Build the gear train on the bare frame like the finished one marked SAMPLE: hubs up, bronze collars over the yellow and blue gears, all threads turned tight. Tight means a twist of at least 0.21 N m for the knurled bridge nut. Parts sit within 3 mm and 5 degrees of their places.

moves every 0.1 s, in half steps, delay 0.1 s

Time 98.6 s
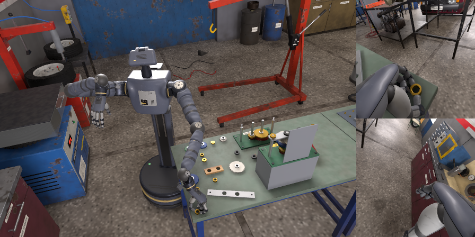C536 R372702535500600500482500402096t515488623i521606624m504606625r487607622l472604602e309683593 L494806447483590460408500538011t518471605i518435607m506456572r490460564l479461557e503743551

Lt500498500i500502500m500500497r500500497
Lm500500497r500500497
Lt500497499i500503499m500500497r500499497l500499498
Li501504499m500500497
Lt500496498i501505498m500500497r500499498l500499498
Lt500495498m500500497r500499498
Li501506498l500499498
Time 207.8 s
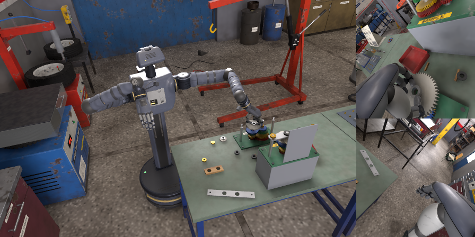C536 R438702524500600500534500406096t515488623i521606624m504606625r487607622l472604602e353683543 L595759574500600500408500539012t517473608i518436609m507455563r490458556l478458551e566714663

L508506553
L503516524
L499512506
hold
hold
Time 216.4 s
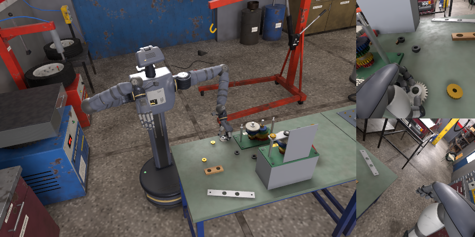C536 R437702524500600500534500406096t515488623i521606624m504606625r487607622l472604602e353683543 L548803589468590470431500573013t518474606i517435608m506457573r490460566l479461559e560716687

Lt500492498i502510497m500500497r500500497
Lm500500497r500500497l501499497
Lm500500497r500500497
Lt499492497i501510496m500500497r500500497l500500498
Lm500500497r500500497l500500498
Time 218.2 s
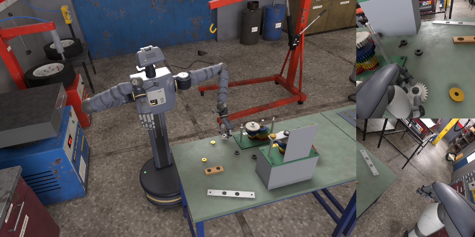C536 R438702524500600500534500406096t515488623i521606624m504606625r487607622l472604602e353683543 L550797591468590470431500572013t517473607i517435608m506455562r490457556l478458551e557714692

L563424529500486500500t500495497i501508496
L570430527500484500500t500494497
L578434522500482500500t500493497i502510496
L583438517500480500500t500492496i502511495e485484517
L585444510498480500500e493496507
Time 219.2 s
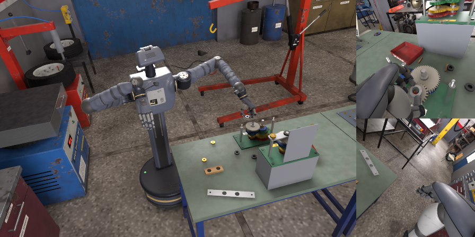C536 R437702524500600500534500406096t515488623i521606624m504606625r487607622l472604602e353683543 L592764597479590461412500547013t518473607i517435608m506455562r490457556l478458551e551706701

L585478463500488500500
L572490464500492498500
L548502474
L526510485502498498500
L509508496
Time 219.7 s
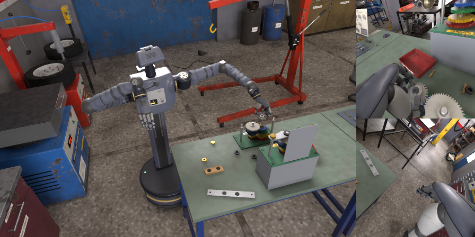C536 R438702524500600500534500406096t515488623i521606624m504606625r487607622l472604602e353683543 L613759589482590459408499539013t518473607i517435608m506455562r490457556l478458551e559710688

hold
hold
hold
L500500500498500500500
L500502498496500501500
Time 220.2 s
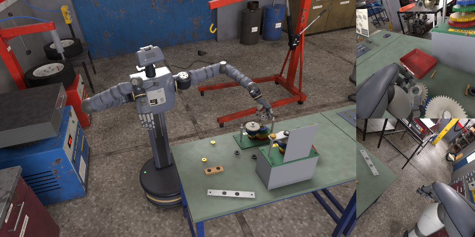C536 R437702524500600500534500406096t515488623i521606624m504606625r487607622l472604602e353683543 L614761588483590460408500538013t518473607i517435608m506455562r490457556l478458551e560710687

L498504498494500501500
L498508498
L498510500496500499500
L500510500
L500510500
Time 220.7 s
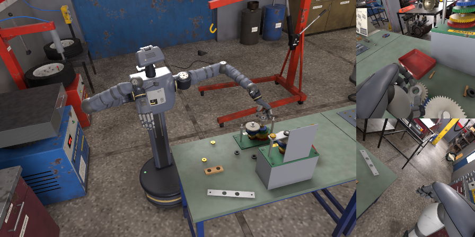C536 R437702524500600500534500406096t515488623i521606624m504606625r487607622l472604602e353683543 L614762588483588456408501538013t518473607i517435608m506455562r490457556l478458551e560710688

L500508500
L498510500
L498510500
L498510500
L500510500
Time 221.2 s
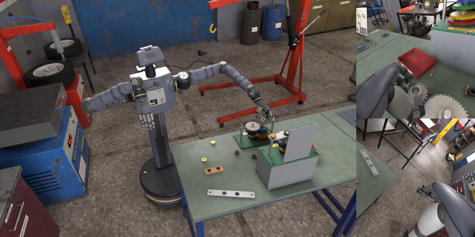C536 R438702524500600500534500406096t515488623i521606624m504606625r487607622l472604602e353683543 L614765588483588456408501538013t518473607i517435608m506455562r490457556l478458551e560710687

L500510500
L500508500
L498508500
L498510500
L498510500
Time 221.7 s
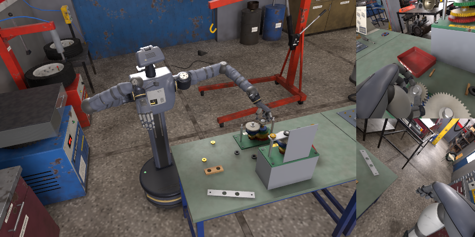C536 R438702524500600500534500406096t515488623i521606624m504606625r487607622l472604602e353683543 L614768588483588456408501538013t518473607i517435608m506455562r490457556l478458551e560711687

L500510500
L500510500
L500510500
L498510500
L498508500
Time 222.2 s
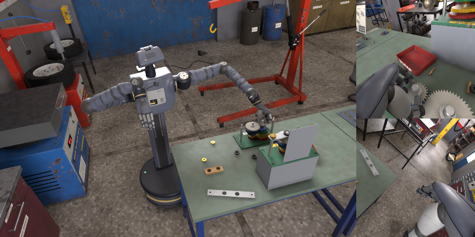C536 R437702524500600500534500406096t515488623i521606624m504606625r487607622l472604602e353683543 L614772588483588456408501538013t518473607i517435608m506455562r490457556l478458551e560711686

L500506500
L500504500
hold
hold
hold
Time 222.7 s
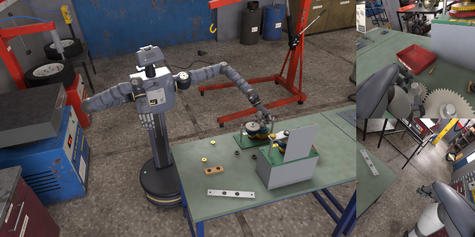C536 R437702524500600500534500406096t515488623i521606624m504606625r487607622l472604602e353683543 L614773588483588456408501538013t518473607i517435608m506455562r490457556l478458551e560711686

Lt500496498i501506497
L500500500t499500500i500501500
L500498500t500502500i500499500
L500494500t500503500i500497500
L500486500t500505501i500496500
L496472501t499508500i499491499m500501503r500501502l500501501
L483450497t498509500i499489499m500501506r500503503l501503503
L468432494i499492499m500500507r500501505l500501504
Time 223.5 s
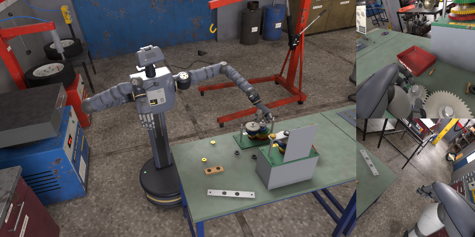C536 R438702524500600500534500406096t515488623i521606624m504606625r487607622l472604602e353683543 L613769588483588456408501538023t517480607i517428608m506455564r490458557l478459551e560711687

L449424490504496499500t499503500m500500506r500501504l500501503
L432424487506494501500m500500505r500499505l500501506e493500516
L422428485508494498500m500501504r500501505e497506507
L417430482510494498500m500501503
L415434480510492498500r500501503
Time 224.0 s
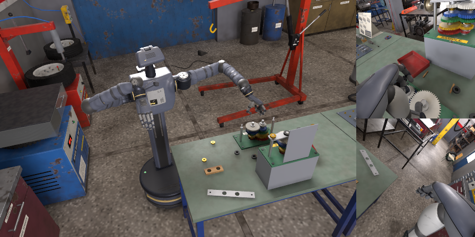C536 R437702524500600500534500406096t515488623i521606624m504606625r487607622l472604602e353683543 L597749584486590459406501534030t516484607i516422608m506456573r490459564l478461559e558710691

L413438480510492498500
L411442481510492500500
L409446481510494500500
L413456482508496498500
L421470483504498499500
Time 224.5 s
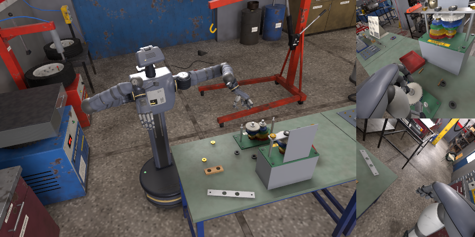C536 R437702524500600500534500406096t515488623i521606624m504606625r487607622l472604602e353683543 L574733580491594466404500527030t516484607i516422608m506457574r490460566l478461559e562711682

L444490486502498502500
L468506492
L487510498
L496506501
hold
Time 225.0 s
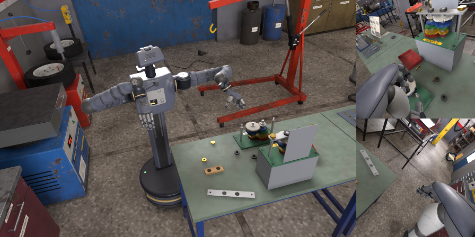C536 R437702524500600500534500406096t515488623i521606624m504606625r487607622l472604602e353683543 L564732578491594467403500526030t516484607i516422608m506457574r490460566l478461559e564712674

hold
hold
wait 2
L502500500
hold
hold
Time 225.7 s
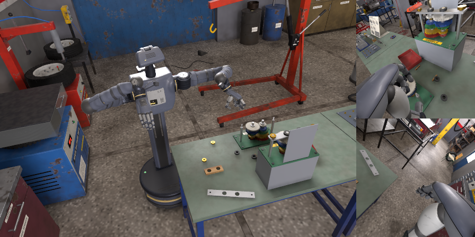C536 R437702524500600500534500406096t515488623i521606624m504606625r487607622l472604602e353683543 L564732578491594467403499526030t516484607i516422608m506457574r490460566l478461559e564712674

hold
B500500502
B500500507
B500500516
B500500524
B500500532
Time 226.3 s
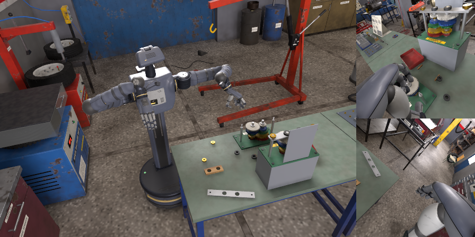C536 R441702524500600500537500407096t515488623i521606624m504606625r487607622l472604602e355683541 L566732582492594467403499523030t516484607i516422608m506457574r490460566l478461559e564712677

R502500502 L501500504 B500500539
R502500502 B500500547
L500500502 B500500553
B500500559
B500500565
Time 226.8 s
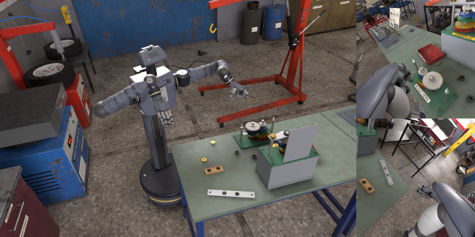C536 R462702529500600500552500415096t515488623i521606624m504606625r487607622l472604602e373683532 L575732607497594466400499506030t516484607i516422608m506457574r490460566l478461559e558712699

L500500502 B500500570
R500498502 B500500574
R500498502 B500500577
B500500580
B500500582
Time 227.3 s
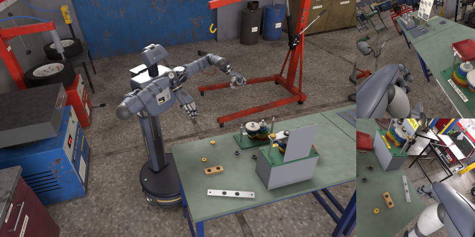C536 R494702544500600500573500432096t515488623i521606624m504606625r487607622l472604602e407682522 L582732649507594466402499479030t516484607i516422608m506457574r490460566l478461559e540712732

R500500500 B500500583
B500500584
B500500583
B500500582
B500500580
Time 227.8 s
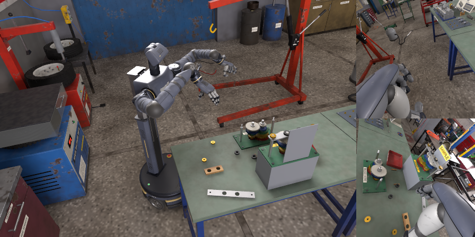C536 R524702570500600500591500458096t515488623i521606624m504606625r487607622l472604602e447682523 L575732697517594470414499450030t516484607i516422608m506457574r490460566l478461559e509712764

B500500577
B500500573
B500500569
B500500564
B500500558
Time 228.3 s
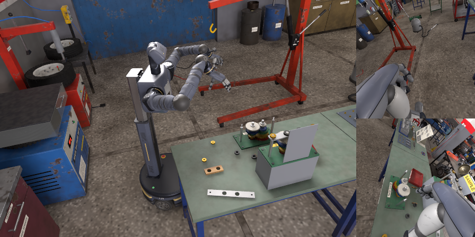C536 R542702601500600500599500484096t515488623i521606624m504606625r487607622l472604602e483682534 L556732737524594476431499428030t516484607i516422608m506457574r490460566l478461559e474712783

B500500551
B500500545
R499500496 B500500538
L502500498 B500500530
B500500522
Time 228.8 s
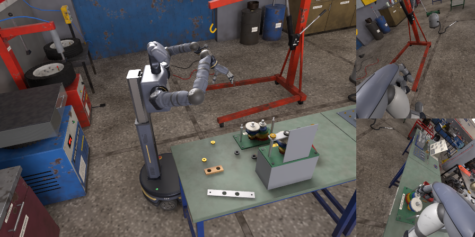C536 R549702621500600500600500502096t515488623i521606624m504606625r487607622l472604602e503683547 L539732758528594480444499417030t516484607i516422608m506457574r490460566l478461559e449712789

R500500498 B500500514
R499500496 L501500496
hold
R500500498
L500498500
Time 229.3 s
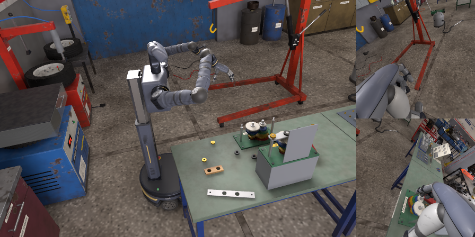C536 R550702625500600500600500505096t515488623i521606624m504606625r487607622l472604602e508683550 L536732761529594481447499415030t516484607i516422608m506457574r490460566l478461559e443712790

hold
hold
hold
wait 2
Ri499500500m500495500r500499500
Ri497500500m500471496r500482501l500495503
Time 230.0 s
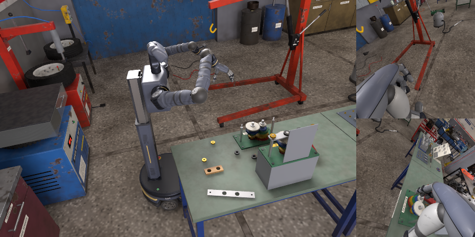C536 R550702625500600500600500505096t515488623i521606624m504606625r487607622l472604602e508683550 L536732761529594481447499415030t516484607i516422608m506457574r490460566l478461559e443712790

Ri495500500m501446477r501452490l503467506
Ri495500500m502446460r502437461l507440489
Rm502467455r502454449l507441460
Rm501489470r502480459l502468454
Rr501497482l501494468
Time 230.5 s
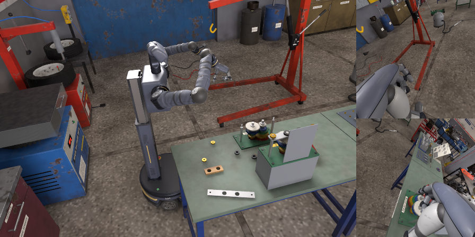C536 R550702625500600500600500505072t515488623i516605624m506546588r489542588l478545593e508683550 L536732761529594481447499415030t516484607i516422608m506457574r490460566l478461559e443712790

Rl501501491
Rr500501495l501501496
hold
Rr500500498l500500498
Rr500500499l500500499
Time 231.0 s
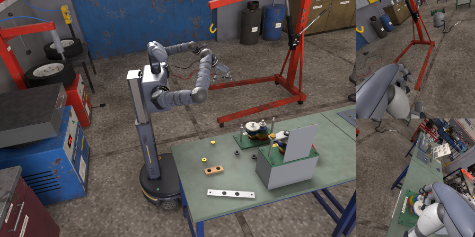C536 R550702625500600500600500505072t515488623i515605624m506544575r490540567l479539560e508683550 L536732761529594481447499415030t516484607i516422608m506457574r490460566l478461559e443712790

hold
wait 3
R500498488t500505502i500489502
R499500472t500512501i500483498
R496514446500504500500t500511501i500484497
R495530422500508500500t500511500i500488489
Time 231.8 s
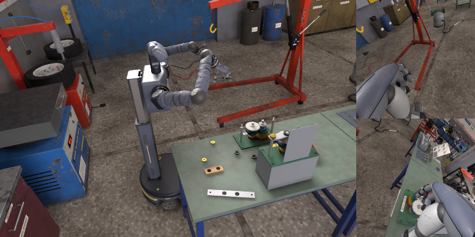C536 R550702621500600500600500505057t515496625i515591624m506544575r490540566l479539560e506683548 L536732762529594481447499415030t516484607i516422608m506457574r490460566l478461559e443712790

R494542407500516500500t500509495i501489485
R495550401500522500500t500512488i500496492
R495552401500524500500t500512483i500497493
R493554403500528500500t501510493i500497498m500500499
R494556405498530500500t500512502i502486493m500500497r500500497l500500498
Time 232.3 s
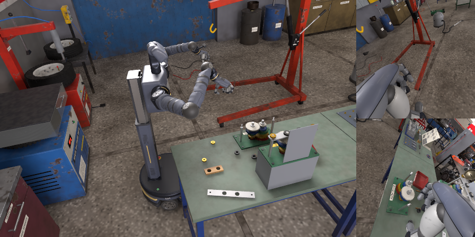C536 R549715596500600501599500487033t516514611i516579610m506544575r490540566l479539560e494694531 L536732761529594481447499415030t516484607i516422608m506457574r490460566l478461559e443712790

R494558405498532502500t500500499i500499499m500500499r500500499l501500500
R493558403500534502500t500505494i501496498
R495556403500538500500t500496494i499507502r500500501l500500501
R494556405498538500500t500497496m500500501r500500501
R495558409498538500500
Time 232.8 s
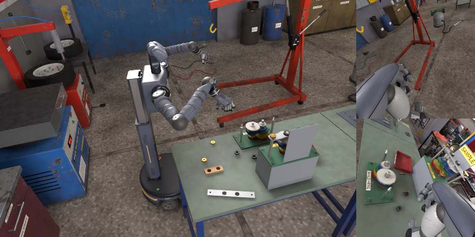C536 R547730570500600501590500456025t516519608i516575607m506544574r490540566l479539559e478705520 L536732761529594481447499415030t516484607i516422608m506457574r490460566l478461559e443712790

R495558409498538500500i500502500
R495556411500538500500
R495556411500538500500
R495556411498540498500
R495556413498540500500
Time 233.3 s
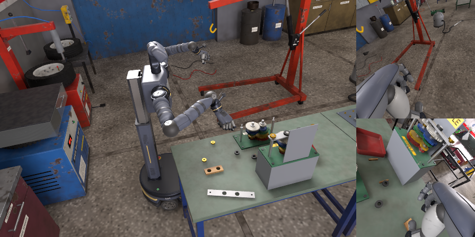C536 R546746545500600501568501427030t516516607i516578608m506544574r490540566l478539559e466711515 L536732761529594481447499415030t516484607i516422608m506457574r490460566l478461559e443712790

R495556413500538500500
R495558411500538500500
R495560409498538500500
R495560409498538498500
R495562409498538498500
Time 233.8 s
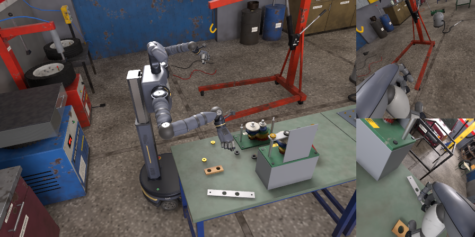C536 R545762521500600500538501408030t516516607i516578608m506544574r490540566l478539559e460713514 L536732761529594481447499415030t516484607i516422608m506457574r490460566l478461559e443712790

R495564409500536500500
R495564409500534500500
R495564409498532500500
R495564411498530500500e525504503
R495566413500528498500e529504504
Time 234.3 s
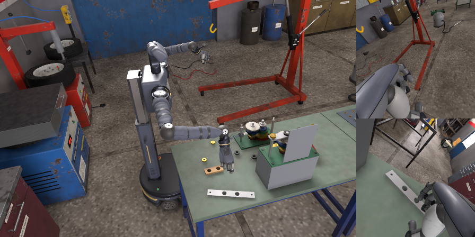C536 R543779496499600500506500400030t516516607i516578608m506544574r490540566l478539559e462715514 L536732761529594481447499415030t516484607i516422608m506457574r490460566l478461559e443712790

R496566415500524498500e536510507
R497564421498520500500e539514511
R497560431498514500500
R499548455500508498500
R499532476
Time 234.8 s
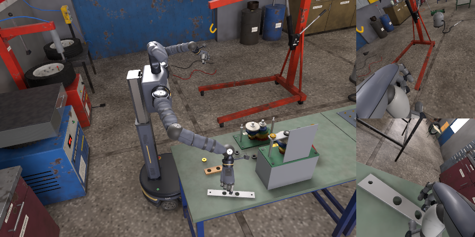C536 R542797475499600500487500401030t516516607i516578608m506544574r490540566l478539559e471718517 L536732761529594482447499415030t516484607i516422608m506457574r490460566l478461559e443712790

R500514492
hold
hold
hold
R502508500
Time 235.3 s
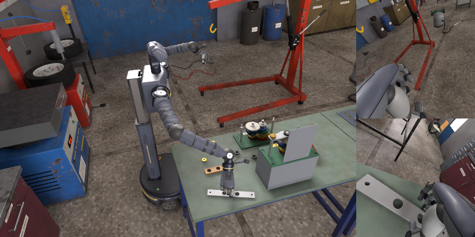C536 R542800473500600500487500401030t516516607i516578608m506544574r490540566l478539559e473720518 L536732761529594481447499415030t516484607i516422608m506457574r490460566l478461559e443712790

R502516500
R502524500
R502526502
R502522502
R498514500
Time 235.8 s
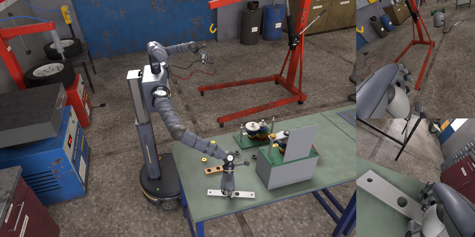C536 R543805473500600500487500401030t516516607i516578608m506544574r490540566l478539559e475721519 L536732761529594481447499415030t516484607i516422608m506457574r490460566l478461559e443712790

R500506500
R500504500
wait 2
Rt501508499i501492500
Rt501512499i501488500
hold
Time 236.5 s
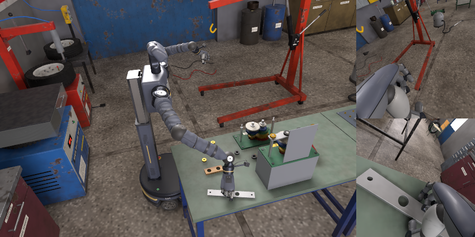C536 R543806473500600500487500401029t516517607i516577607m506544574r490540566l478539559e476722519 L536732762529594481447499415030t516484607i516422608m506457574r490460566l478461559e443712790

Rt500504499i500497499m500500499r500500499l500500499
Rt501511496i502490495m500500497r500500497l501500497
Rt501517494i503485492
Rm501500497r500500497
Rt502519494i503482493m501500497r500500497l501500498
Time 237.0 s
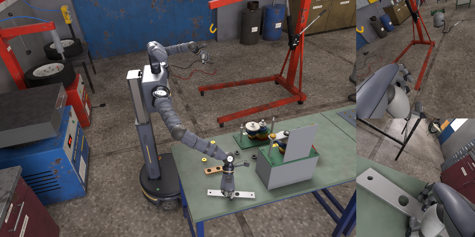C536 R543806473500600500487500401021t517522606i517572607m506544572r490540563l479539557e476722519 L536732761529594481447499415030t516484607i516422608m506457574r490460566l478461559e443712790

Rm500500497l501500498
Rm500500497r500500497l500500498
Rm500500497r500500497l500500498
hold
Rm500500497r500501497l500501498
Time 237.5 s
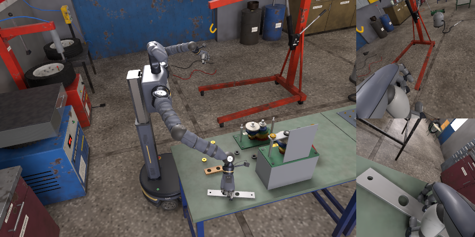C536 R543806473500600500487500401021t517522607i517572607m507544567r490540559l479539554e476722519 L536732761529594481447499415030t516484607i516422608m506457574r490460566l478461559e443712790

hold
Rm500500497l500501498
hold
Rm500501498r499501499l500501499
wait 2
R500494502t501519493r500502499
R499482506
R500462518
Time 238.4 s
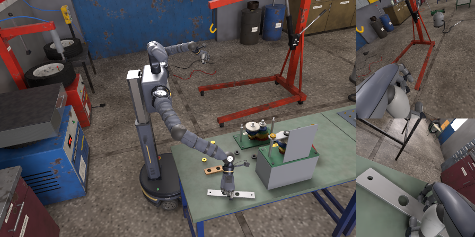C536 R543806473500600500487500401022t517522607i517572607m506545562r490542556l478541551e476722519 L536732761529594481447499415030t516484607i516422608m506457574r490460566l478461559e443712790

R499446535500498500500
R502436561500492500500
R504432581500486500500
R506436593500484500500
R511442598500482502500
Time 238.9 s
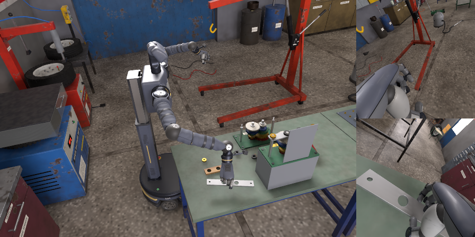C536 R543792486500600500493500400022t517522607i517572607m506545562r490543556l478541551e468717516 L536732761529594482447499415030t516484607i516422608m506457574r490460566l478461559e443712790

R515448599500478502500
R519450600500478502500
R526452601502478500500
R532456602502478500500
R538458599500480500500e547488513
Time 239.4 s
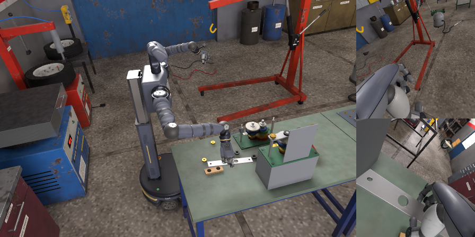C536 R547778512500600499512499401022t517522607i517572607m506545562r490543556l478541551e467715516 L536732761529594482447499415030t516484607i516422608m506457574r490460566l478461559e443712790

R543458597500484502500e559484519 Le500500500
R549460594500490502500
R552462592
R560462590
R565464585
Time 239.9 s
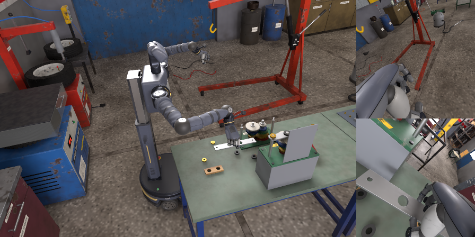C536 R559767538499600499523499403022t517522607i517572607m506545562r490543556l478541551e484713522 L536732761529594482447499415030t516484607i516422608m506457574r490460566l478461559e443712790

R571466582
R574468577
R580470574
R585474571
R588478566500498498500
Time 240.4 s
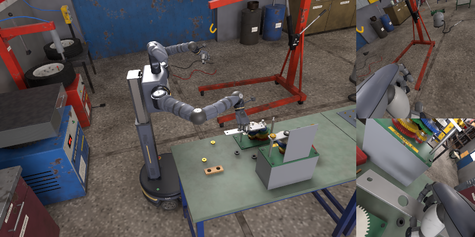C536 R579758560499600499523500403022t517522607i517572607m506545562r490543556l478541551e506710539 L536732761529594482447499415030t516484607i516422608m506457574r490460566l478461559e443712790

R589480560
R588486552
R580492544
R557502530500500498500
R534508516
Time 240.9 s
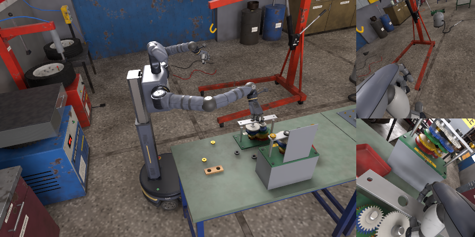C536 R602755576499600500524500403022t517522607i517572607m506545562r490543556l478541551e523708566 L536732761529594482447499415030t516484607i516422608m506457574r490460566l478461559e443712790

R515508503
hold
hold
hold
R498502509500500498500
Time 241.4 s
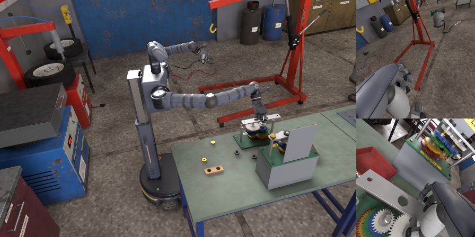C536 R607756578500600500524500403022t517522607i517572607m506545562r490543556l478541551e525709573 L536732761529594482447499415030t516484607i516422608m506457574r490460566l478461559e443712790

R496508519
R492518530501502496500
R489526537501502494500
R491526526
R496522511
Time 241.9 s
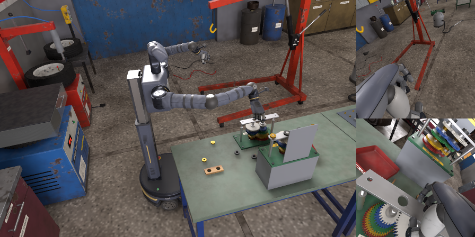C536 R605760584503600500523499403022t517522607i517572607m506545562r490543556l478541551e525711573 L536732761529594481447499415030t516484607i516422608m506457574r490460566l478461559e443712790

R498512502
hold
hold
hold
hold
R500498500
